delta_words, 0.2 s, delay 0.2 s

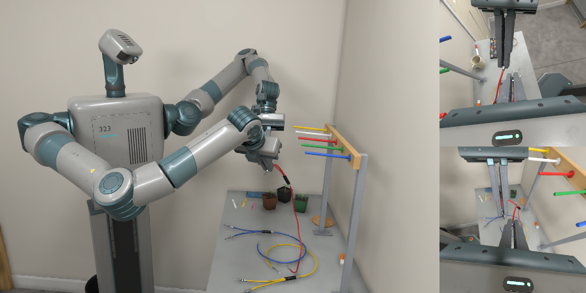R 153 351 930, 36 68 64, 87 0 -49, 6. L 143 352 981, -11 81 -57, -98 0 19, 6. Camera 1554, 0 29 96, 100 0 0

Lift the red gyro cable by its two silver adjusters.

R right 14 up 108 away 14 tipaway 3 cw 3 tipright 2 close 6 L right 32 up 107 away 22 ccw 20 close 6
